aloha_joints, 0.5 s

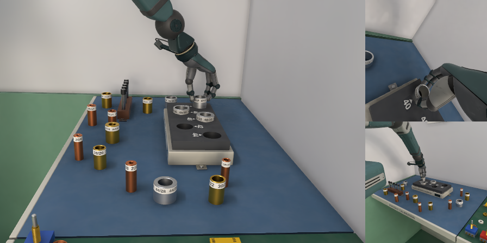R joints 0 76 60 7 0, 784 21 87, 0 0 -100, 100 1 0, 33, tips 15 22 125, 24 70 125, 6 71 125. Torso joints 797. Camera 284 -807 356, 45 83 -34, 89 -46 5
[-0.008, 1.326, 1.054, 0.115, 0.000, 0.34, 0.015, 0.022, 0.125, 0.024, 0.070, 0.125, 0.006, 0.071, 0.125, 0.797]

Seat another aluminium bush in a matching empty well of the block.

[-0.007, 1.365, 1.022, 0.108, -0.001, 0.19, 0.016, 0.028, 0.124, 0.023, 0.068, 0.125, 0.006, 0.068, 0.125, 0.797]
